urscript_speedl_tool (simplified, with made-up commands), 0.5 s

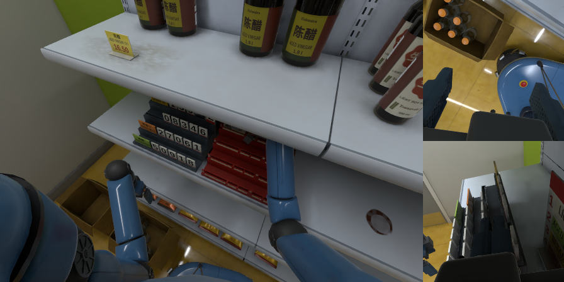R 1 436 490, -84 26 47, 49 0 87, 4. L -306 771 319, 1 100 0, 99 -1 -15, 94. Base. Head 13 51. Camera 1556, 0 77 63, 100 0 0

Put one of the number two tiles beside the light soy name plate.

right: speedl(in_tool([-0.061, 0.007, -0.177, 0.00, 0.07, -0.01]), a=5)
right: rq_move(255)
left: speedl(in_tool([0.000, 0.000, 0.000, 0.00, 0.00, 0.00]), a=5)
left: rq_move(0)
set_base([0.000, 0.000, 0.000])
set_head([0.00, 0.00])
